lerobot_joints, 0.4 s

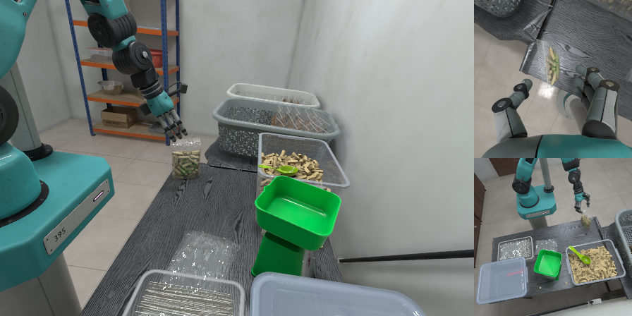R joints -75 29 132 20 -1 134, 231 383 926, 42 22 -88, 46 -89 0, 63, tips 0 -39 121, 19 39 123, 0 39 123, -19 38 123. Camera 452 -306 1216, -3 89 -46, 99 9 10
{"j1.pos": -75.2, "j2.pos": 29.3, "j3.pos": 132.1, "j4.pos": 20.4, "j5.pos": -1.1, "j6.pos": 134.4, "grip.pos": 60, "thumb_x.pos": 0.0, "thumb_y.pos": -39.3, "thumb_z.pos": 121.4, "index_x.pos": 19.3, "index_y.pos": 38.7, "index_z.pos": 122.8, "middle_x.pos": 0.0, "middle_y.pos": 38.6, "middle_z.pos": 123.4, "ring_x.pos": -19.3, "ring_y.pos": 38.1, "ring_z.pos": 123.0}

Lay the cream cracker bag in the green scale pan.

{"j1.pos": -74.2, "j2.pos": 34.5, "j3.pos": 130.6, "j4.pos": 20.3, "j5.pos": -4.7, "j6.pos": 135.3, "grip.pos": 54, "thumb_x.pos": 0.0, "thumb_y.pos": -35.9, "thumb_z.pos": 121.4, "index_x.pos": 19.3, "index_y.pos": 33.7, "index_z.pos": 122.8, "middle_x.pos": 0.0, "middle_y.pos": 34.1, "middle_z.pos": 123.4, "ring_x.pos": -19.3, "ring_y.pos": 33.7, "ring_z.pos": 123.0}
